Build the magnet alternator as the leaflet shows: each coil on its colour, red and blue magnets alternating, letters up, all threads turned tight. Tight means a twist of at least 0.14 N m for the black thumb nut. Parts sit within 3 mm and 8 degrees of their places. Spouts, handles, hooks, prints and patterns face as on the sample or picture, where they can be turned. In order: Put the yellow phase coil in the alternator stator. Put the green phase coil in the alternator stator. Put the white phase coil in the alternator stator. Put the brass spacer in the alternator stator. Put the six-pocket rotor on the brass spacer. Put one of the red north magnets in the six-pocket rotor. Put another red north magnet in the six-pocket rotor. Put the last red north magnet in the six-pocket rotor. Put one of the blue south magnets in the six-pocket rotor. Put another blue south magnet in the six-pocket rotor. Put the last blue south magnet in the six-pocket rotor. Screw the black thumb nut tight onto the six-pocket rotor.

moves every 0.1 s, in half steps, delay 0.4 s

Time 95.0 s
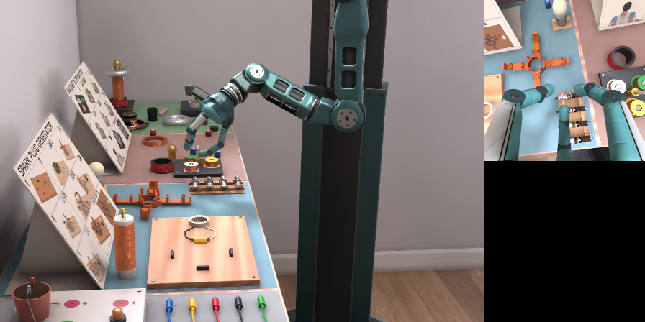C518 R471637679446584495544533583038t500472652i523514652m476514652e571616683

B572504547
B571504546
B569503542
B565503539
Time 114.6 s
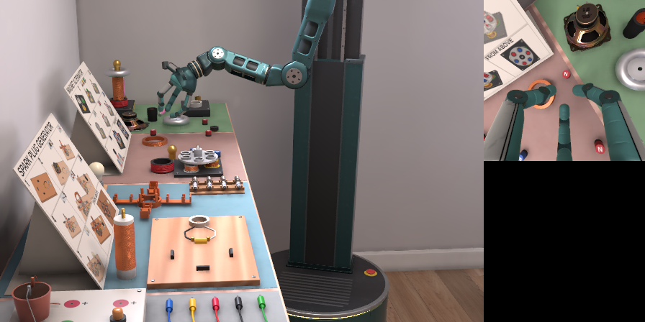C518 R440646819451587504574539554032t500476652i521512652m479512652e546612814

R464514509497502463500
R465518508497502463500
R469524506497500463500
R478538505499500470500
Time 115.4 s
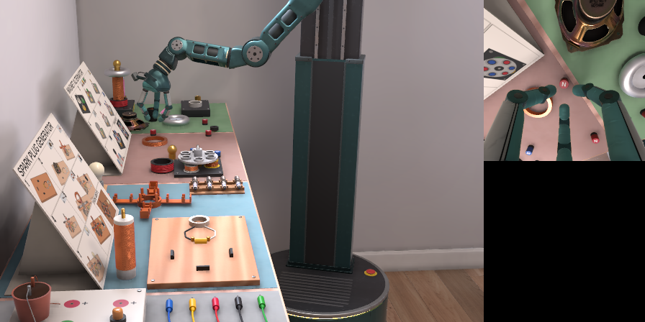C518 R428654822495600500585504552032t500476652i521512652m479512652e511592820

hold
hold
hold
Rt500503500i498499500m502499500
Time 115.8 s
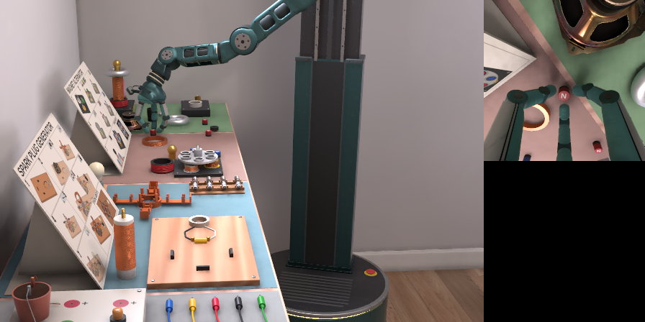C518 R428663822500600500585500552032t500476652i521512652m479512652e505586820

Rt500508500i493496500m507496500
R500502500t500502500i498499500m501499500
Rt500505498i493496497m507496497
R500500500t500504500i497498500m503498500
hold
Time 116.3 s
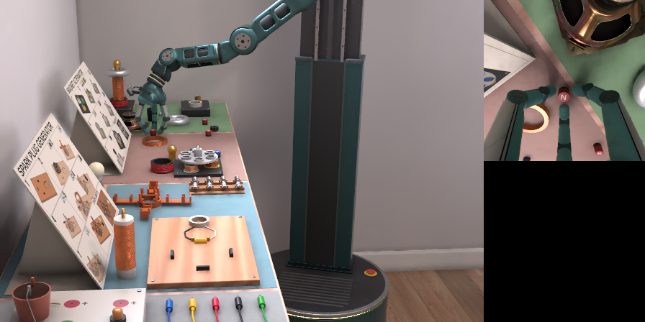C518 R428663822500600500585500552030t500477652i520512652m480512652e505586820

Rt500499501i501501501m498501501
Rt500503498i494497497m505497497
Rt500508495i488493493m512493493
Rt500510495i487493493
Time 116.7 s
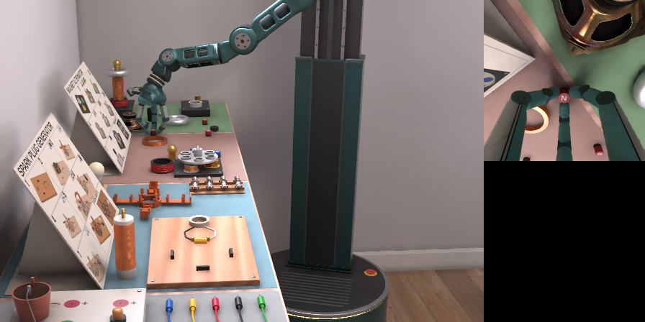C518 R428663822500600500585500552018t500483652i515509652m485509652e505586820

Rt500506497i491495495m508496496
Rt500506497
Ri491495495
Rt500507497m508495496
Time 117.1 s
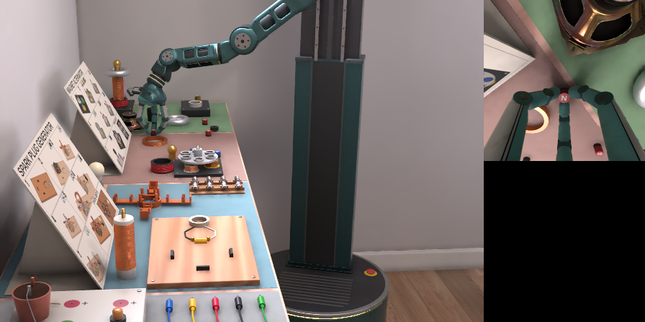C518 R428663822500600500585500552015t500484652i514508651m486508651e505586820

Rt500507496i490494494
R500496500t500508496m509495495
R500482500
R501464498
R503446497502500501500i489494494
R505434491501500506500m510494495
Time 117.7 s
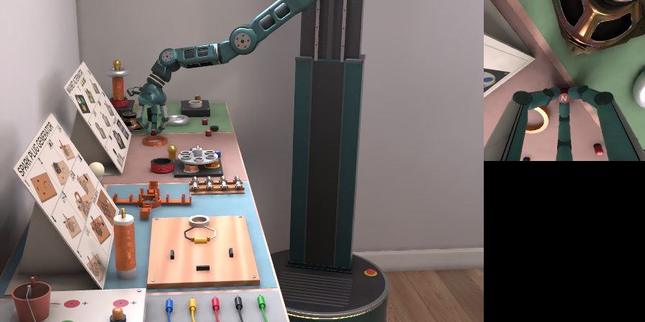C518 R428663822500600500585500552015t500484651i514508651m486508651e505586820

R513436477501498514500t500509495i488493493
R523440462501496524500t500510495i487492492m511493494
R535454446500496531500
R540466432499494536500
